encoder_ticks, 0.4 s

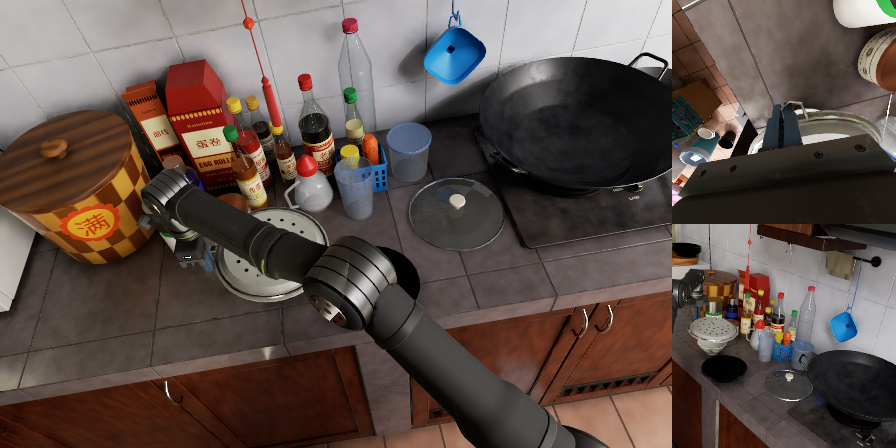R joints -47 60 32 0 88 -39, 528 551 991, 0 1 -100, 100 -6 0, 4. Camera -93 244 1821, 63 3 -78, -12 -98 -13
1510,2731,2408,2050,3049,1600,4

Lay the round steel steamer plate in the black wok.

1560,2620,2532,2046,3040,1550,0
